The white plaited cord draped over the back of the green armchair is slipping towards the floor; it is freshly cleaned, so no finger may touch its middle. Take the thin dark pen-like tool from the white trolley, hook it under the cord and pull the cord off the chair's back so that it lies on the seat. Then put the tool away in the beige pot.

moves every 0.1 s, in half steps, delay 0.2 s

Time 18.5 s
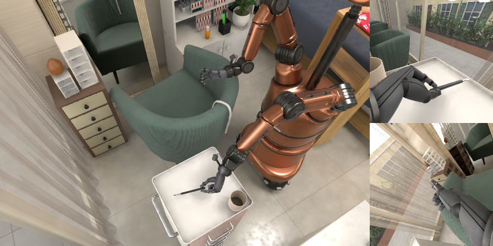C557 R519735459440499420427544553000t554580567i519567588m504570593r489566589e592665514 L513781353416554498488486598000t513470604i513453606m506462553r492464547e602708410

R500548405498486466500 L533478551528504511500t503491497i502510496
R500548405498488466500 L535480551529504513500t502489496i502512495
R500548405500488464500 L535486549531504513500t502487496i502513495
R500548407500486465500 L537488546531504515500t502486495i503514494r500499499
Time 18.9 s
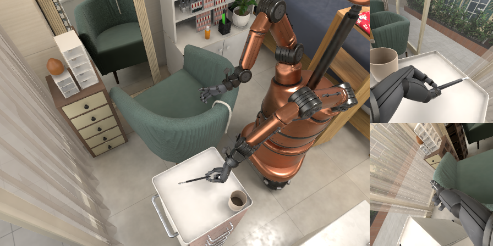C557 R520745441448510415435560546000t554580567i519567588m504570593r489566589e589667507 L519776363412547508492469595000t514470604i514453605m506462553r492464547e609698404

R500548407498486466500 L537490548531506515500t502484494i503516493
R498550407498488466500 L537490546531506515500m500500499
R498548405498488466500 L532490543529504513500
R498544407498488468500 L529492536524504510500i500517492
